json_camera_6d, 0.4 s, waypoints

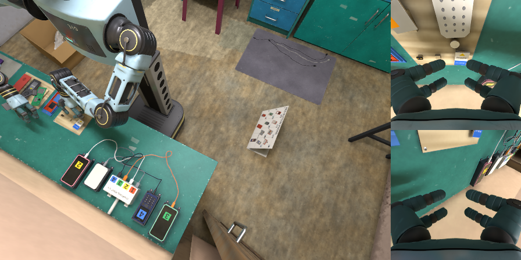R -752 -38 946, 41 82 40, 72 -2 -69, 29, tips 19 -23 109, 19 23 109, -19 23 109, -19 -23 109. L -593 -74 995, -20 66 73, 88 44 -16, 30, tips 19 23 109, 19 -23 109, -19 -23 109, -19 23 109. Base. Camera 1774, -1 -32 -95
{"right": {"position": [-0.752, -0.038, 0.946], "rotation": [0.559, -0.574, 0.598, 0.720, -0.021, -0.693], "gripper": 0.029, "thumb": [0.019, -0.023, 0.109], "index": [0.019, 0.023, 0.109], "middle": [-0.019, 0.023, 0.109], "ring": [-0.019, -0.023, 0.109]}, "left": {"position": [-0.593, -0.074, 0.995], "rotation": [0.423, -0.614, 0.666, 0.885, 0.438, -0.157], "gripper": 0.030, "thumb": [0.019, 0.023, 0.109], "index": [0.019, -0.023, 0.109], "middle": [-0.019, -0.023, 0.109], "ring": [-0.019, 0.023, 0.109]}, "base": [0.000, 0.000, 0.000]}

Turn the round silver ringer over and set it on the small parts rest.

{"right": {"position": [-0.753, -0.039, 0.946], "rotation": [0.559, -0.574, 0.598, 0.720, -0.021, -0.693], "gripper": 0.029, "thumb": [0.019, -0.023, 0.109], "index": [0.019, 0.023, 0.108], "middle": [-0.019, 0.022, 0.108], "ring": [-0.019, -0.023, 0.109]}, "left": {"position": [-0.597, -0.047, 1.044], "rotation": [0.422, -0.624, 0.657, 0.886, 0.439, -0.151], "gripper": 0.030, "thumb": [0.019, 0.023, 0.108], "index": [0.019, -0.023, 0.109], "middle": [-0.019, -0.024, 0.110], "ring": [-0.019, 0.023, 0.109]}, "base": [0.000, 0.000, 0.000]}
